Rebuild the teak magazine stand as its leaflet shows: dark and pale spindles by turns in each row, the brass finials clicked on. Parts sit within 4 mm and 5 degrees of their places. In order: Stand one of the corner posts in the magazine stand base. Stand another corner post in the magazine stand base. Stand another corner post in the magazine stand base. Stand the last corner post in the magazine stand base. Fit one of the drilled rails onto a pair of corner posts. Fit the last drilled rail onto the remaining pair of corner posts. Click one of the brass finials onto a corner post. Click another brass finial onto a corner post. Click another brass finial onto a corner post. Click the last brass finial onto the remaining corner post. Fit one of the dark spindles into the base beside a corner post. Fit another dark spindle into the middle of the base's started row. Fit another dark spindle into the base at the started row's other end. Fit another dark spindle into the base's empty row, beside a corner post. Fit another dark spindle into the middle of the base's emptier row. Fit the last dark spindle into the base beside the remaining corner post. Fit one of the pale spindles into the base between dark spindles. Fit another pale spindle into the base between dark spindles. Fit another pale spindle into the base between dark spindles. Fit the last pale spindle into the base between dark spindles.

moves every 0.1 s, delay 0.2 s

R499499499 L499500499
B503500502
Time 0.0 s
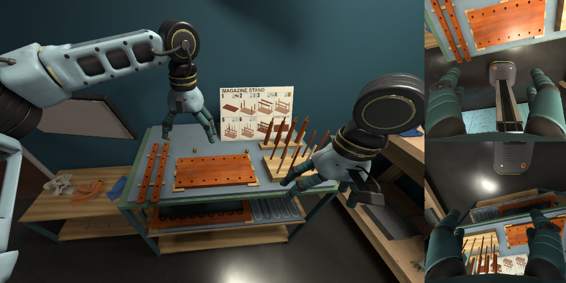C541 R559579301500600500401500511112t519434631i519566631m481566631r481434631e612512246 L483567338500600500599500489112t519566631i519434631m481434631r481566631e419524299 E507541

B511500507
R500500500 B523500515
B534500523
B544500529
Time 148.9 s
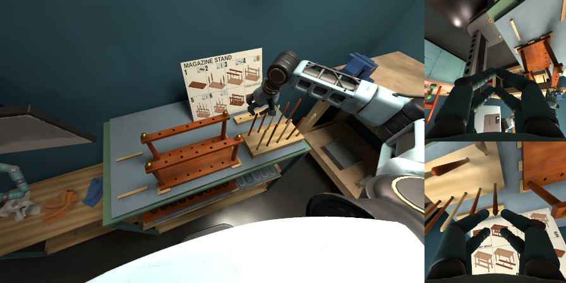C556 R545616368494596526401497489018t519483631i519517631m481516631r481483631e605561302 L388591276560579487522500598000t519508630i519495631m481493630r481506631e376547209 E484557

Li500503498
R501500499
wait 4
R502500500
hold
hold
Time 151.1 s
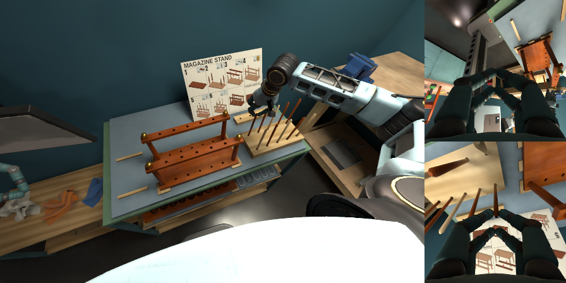C556 R545616368494596526401497489005t519491631i519513631m481507631r481493631e605561302 L388591276560579487522500598000t519508630i519495630m481493630r481506631e376547209 E484557

Rm500492496
Rt500507497i500489496
hold
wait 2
R501493499
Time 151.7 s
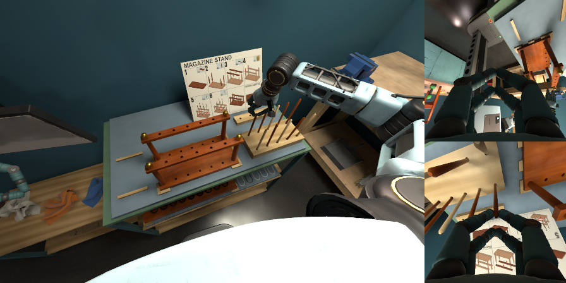C556 R545616368494596526401497489004t519492631i519512631m481506630r481494630e605561302 L388591276560579487522500598000t519508630i519495630m481493630r481506631e376547209 E484557

R501484499 Lt500497499
R501468499
R502454499
R502442498
R502436498
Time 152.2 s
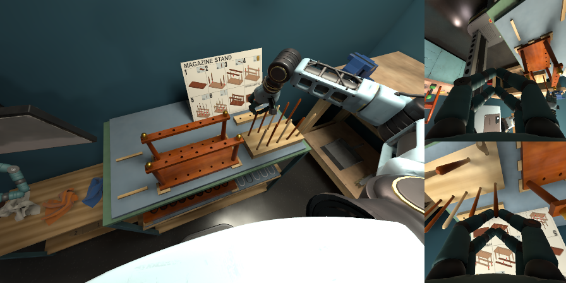C556 R545610368494596526401497489004t519492631i519512631m481506630r481494630e605559302 L388591276560579487522500598000t519508630i519495630m481493630r481506631e376547209 E484557

R502433498 Lt500498500
R501432498
R497432497
R491433496 Lt500498499
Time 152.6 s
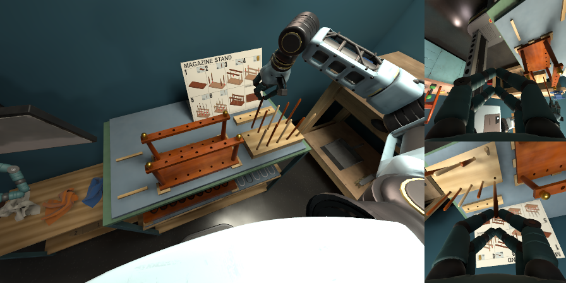C556 R546588368494596526401497489004t519492631i519512631m481506630r481494630e604554305 L388591276560579487522500598000t519508630i519495630m481493630r481506631e376547209 E484557

R478439493500499500500e476480522
R466447489500498500500e472473522 Le500498501
R452461486500495499500e470468520
R443474484500493499500e468468518
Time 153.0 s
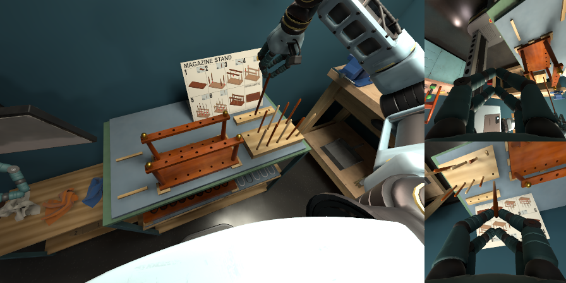C556 R543568367494596526401496489004t519492631i519512631m481506630r481494630e599550309 L388591276560579487522500598000t519508630i519495630m481493630r481506631e376547209 E484557

R438487484500491500500e466475517
R436495483500490500500
R436501483499488501500e460487516
R435503483499487501500e460487513
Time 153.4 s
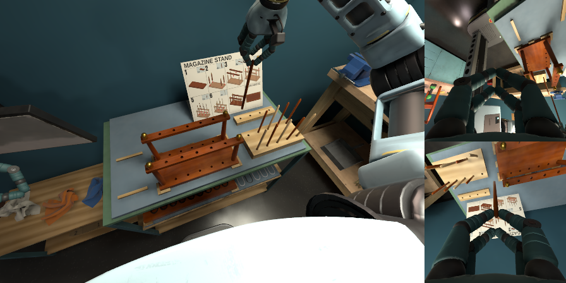C556 R522557361493596525402498481004t519492631i519512631m481506630r481494630e585538317 L388591276560579487522500598000t519508630i519495630m481493630r481506631e376547209 E484557

R435502483500487501500e457487511
R435502483500487501500e453491510
R436502483500487500500e450494508
R436503483500487501500e447496506
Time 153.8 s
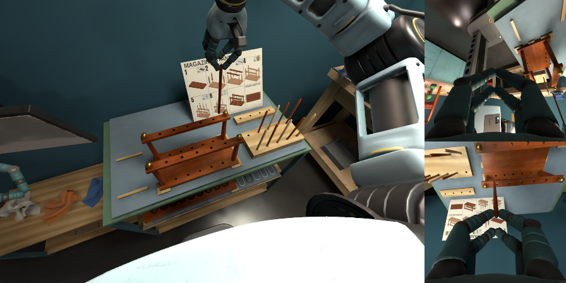C556 R499558355490597523406498467004t519492631i519512631m481506630r481494630e570534321 L388591276560579486522500598000t519508630i519495630m481493630r481506631e376547209 E484557

R436503483500487501500e446496502
R435503482500487501500e444497498
R435502482500488501500e443496493
R437503482501490501500e444495489
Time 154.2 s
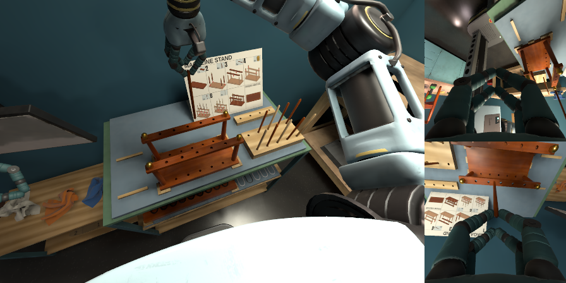C556 R476559349487597521412498453004t519492631i519512631m481506630r481494630e551532322 L388591276560579487522500598000t519508630i519495630m481493630r481506631e376547209 E484557

R444505485501492501500
R454508487501494501500
R470512491
R484515495
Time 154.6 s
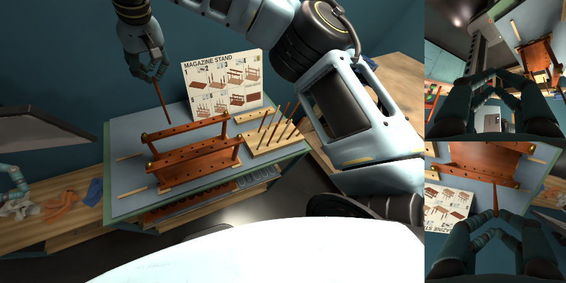C556 R455560344485597519418499443004t519492631i519512631m481506630r481494630e534530318 L389591276560579487522500598000t519508630i519495630m481493630r481506631e376547209 E484557

R494513498
R499509499 Lt500499499
hold
hold
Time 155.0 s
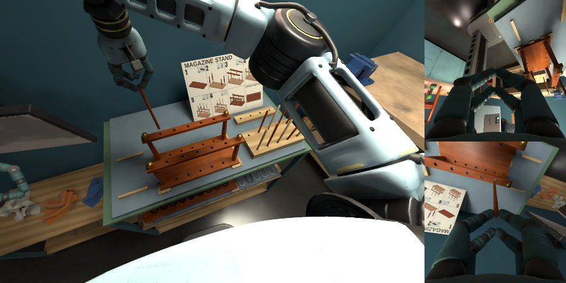C556 R449565342485597519419499441004t519492631i519512631m481506630r481494630e530533317 L389591276560579487522500598000t519508630i519495630m481493630r481506631e376547209 E484557

Rt500506498i500488495
Li500503499
hold
hold
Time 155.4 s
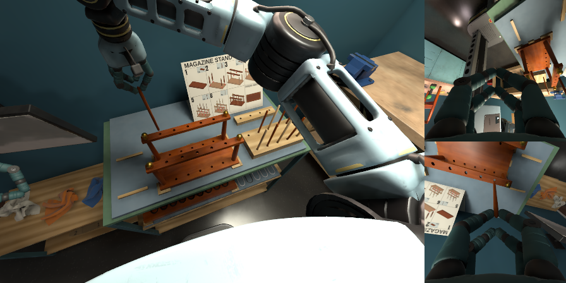C556 R448565342484597519419498441004t519492631i519512631m481506630r481494630e530533317 L389591276560579487522500598000t519508630i519495630m481493630r481506631e376547209 E484557

hold
Lt500498500
R503499499
hold
Lt500498499i500504499
hold
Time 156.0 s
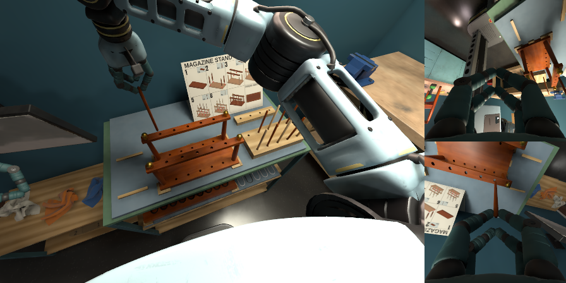C556 R449565342484597519419498441004t519491632i519512631m481506630r481494630e530533317 L389591276560579487522500598000t519508631i519495630m481493630r481506631e376547209 E484557

hold
R502505500
R502509500
R503513501
R502514501
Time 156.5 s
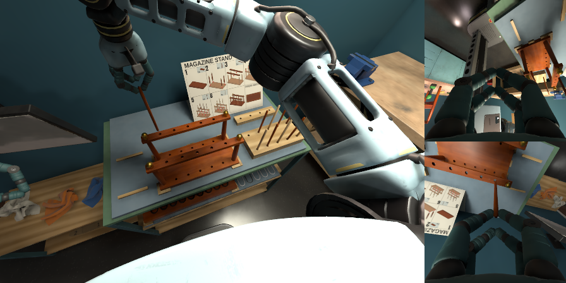C556 R449566342484597519419498441004t519491632i519512631m481506630r481494630e531534317 L389591276560579487522500598000t519508630i519495631m481493630r481506631e376547209 E484557

R502514500
R501515499
R501520498
R500527498500500499500
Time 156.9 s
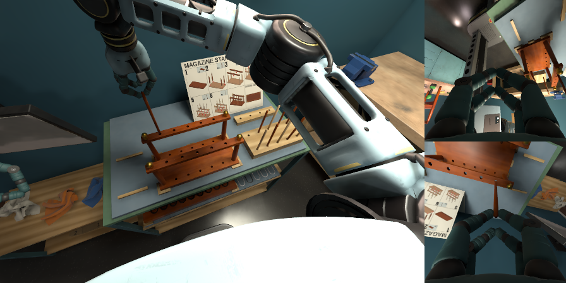C556 R449571342484597519419498441004t519491632i519512631m481506630r481494630e531536318 L389591276560579487522500598000t519508630i519495631m481493630r481506631e376547209 E484557

R500535498
R500542498
R501548498e501520503
R501552498501500500500 Li500503498
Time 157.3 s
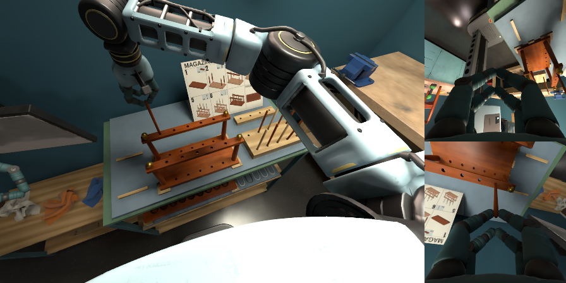C556 R448581342485597519419499441004t519491632i519512631m481506630r481494630e532542319 L389591276560579487522500598000t519508630i519495631m481493630r481506631e376547209 E484557

R502551499
R502546498
R502535499
R501524499
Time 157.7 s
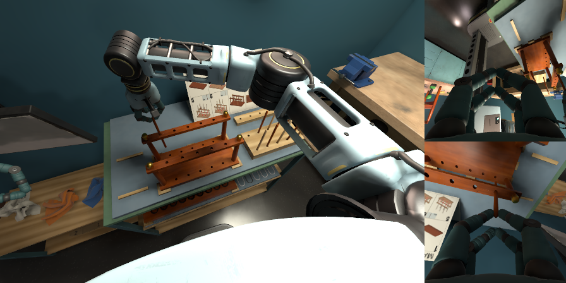C556 R448597342485597520419500441004t519491632i519512631m481506630r481494630e532548320 L389592276560579487522500598000t519508630i519495630m481493630r481506631e376547209 E484557

R502514499
R502508499
hold
hold
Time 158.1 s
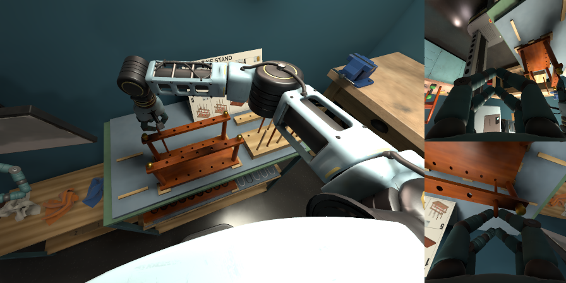C556 R448608342485597520419500441004t519491632i519511631m481506630r481494630e533554320 L389592276560579487522500598000t519508630i519495630m481493630r481506631e376547209 E484557

hold
R501504500
R500508500499500499500
R500512499
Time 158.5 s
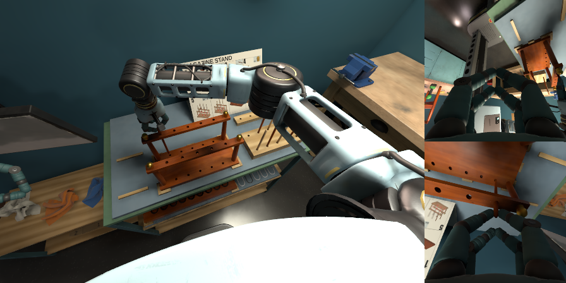C556 R448609342485597520419500441004t519491632i519511631m481506630r481494630e533554320 L389592276560579487522500598000t519508630i519495630m481493630r481506631e376547209 E484557

R501512499
R501510499
R502507499
hold
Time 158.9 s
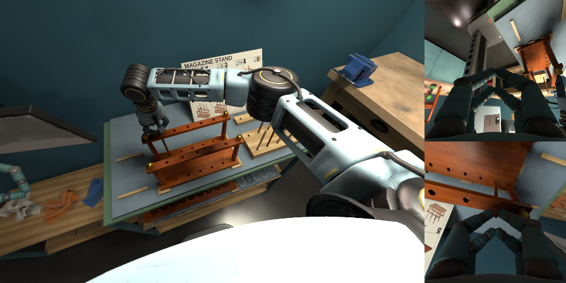C556 R448613342486597519419500441004t519491632i519511631m481506630r481494630e532556319 L389592276560579487522500598000t519508630i519495630m481493630r481506631e376547209 E484557

Rt500505498i500491497m500495498r500506498
R501500499t500502499i500497499m500498499r500502499
Rt500499500i500501500m500501500r500499500
Rt500497500i500503500m500503500r500497500
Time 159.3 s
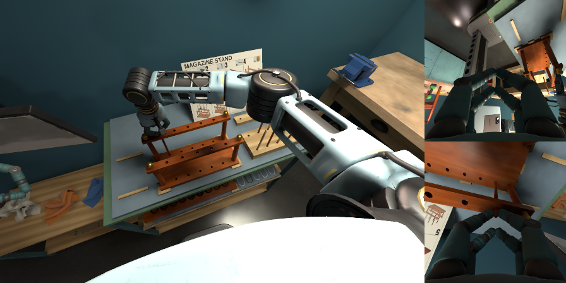C556 R448614342486597519419500441004t519491632i519512631m481506630r481494630e532556319 L389592276560579487522500598000t519508630i519495630m481493630r481506631e376547209 E484557

Rt500495500i500505500m500505500r500495500
Rt500491499i500508499m500508500r500492500
Rt500494500i500504500m500508501r500492501
Ri500501500
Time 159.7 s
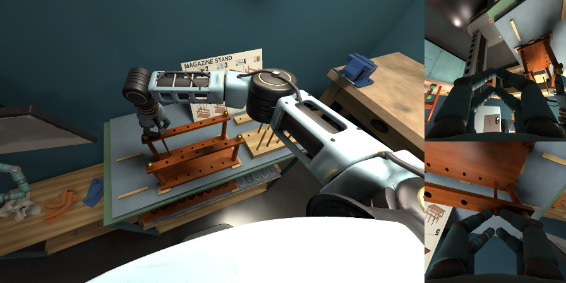C556 R448614342486597519419500441014t519486631i519516631m481511630r481489631e532556319 L389592276560579487522500598000t519508630i519495630m481493630r481506631e376547209 E484557

hold
Rr500498500
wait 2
R502491499
R503481499
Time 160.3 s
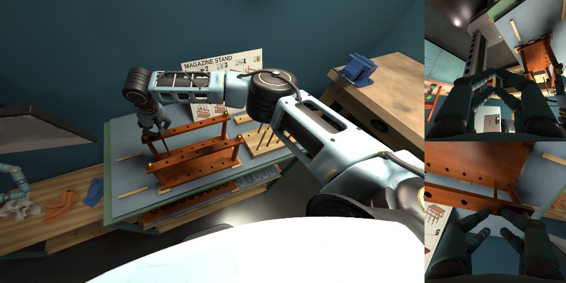C556 R448614342486597519419500441019t519482632i519518631m481516631r481483631e532556319 L389592276560579487522500598000t519508630i519495630m481493630r481506631e376547209 E484557

R508465500
R517456501e513477507
R534459502500503500500
R550469504500506499500
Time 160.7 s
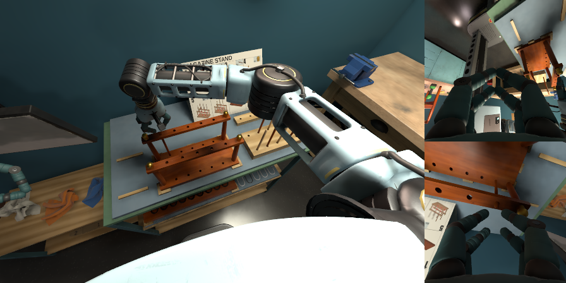C556 R450605342486597519419500441019t519482632i519518631m481516631r481483631e534552320 L389591276560579487522500598000t519508630i519495630m481493630r481506631e376547209 E484557

R562481505500510499500
R567490506500512499500
R569495506500513499500
R569496506499514499500e556499498
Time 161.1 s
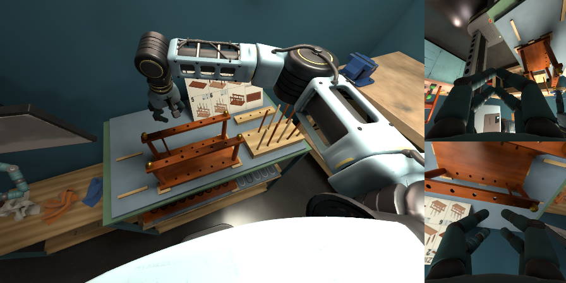C556 R468595344488597522414501449019t519482632i519518631m481516631r481483631e551547324 L389590276560579487522500598000t519508630i519495630m481493630r481506631e376547209 E484557

R569496506499516499500e555498494
R569496506499517499500e555496489
R570497505500517498500
R570497505499517498500
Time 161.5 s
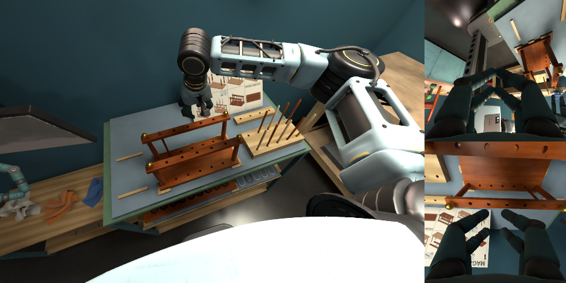C556 R491595347492597523406501465019t519482632i519518631m481516631r481483631e572548323 L388592276560579487522500598000t519508630i519495630m481493630r481506631e376547209 E484557

R570496505499517498500
R569497506499517499500
R569497506500517499500
R569497505500517499500
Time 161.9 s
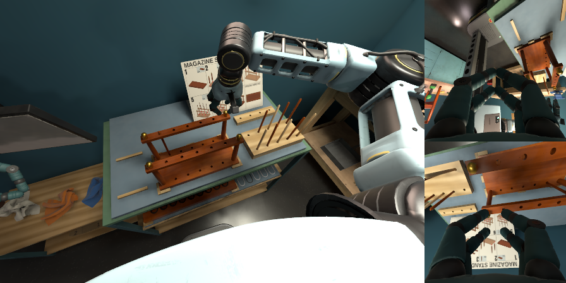C556 R515593349497597524401501484019t519482632i519518631m481516631r481483631e590547316 L388591276560579487522500598000t519508630i519495630m481493630r481506631e376547209 E484557

R570496505500516499500
R570497505499515498500e537498465
R569501505499513498500e534499464
R567508505499512499500e530500463
